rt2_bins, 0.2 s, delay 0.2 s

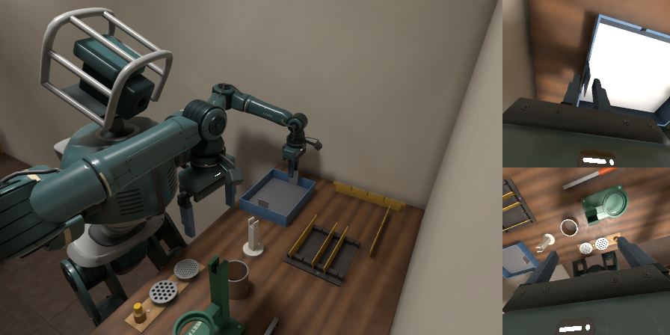R 352 -19 307, 0 0 -100, 0 -100 0, 110. L 205 584 59, -1 -1 -100, 9 -100 1, 24. Base. Camera 739 -400 741, -51 69 -51, 80 60 1

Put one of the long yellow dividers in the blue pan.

0 128 128 128 128 128 128 0 129 128 138 128 128 128 200 128 128 128
